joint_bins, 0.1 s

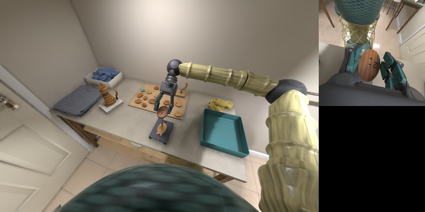R joints 92 35 92 111 140 89 -86, 511 14 231, -70 23 -67, 32 95 0, 59. Torso joints 607. Base. Head 4 46. Camera 130 5 656, 69 5 -72, 7 -100 0

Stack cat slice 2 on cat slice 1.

128 128 128 128 127 128 128 111 128 128 128 128 128 128
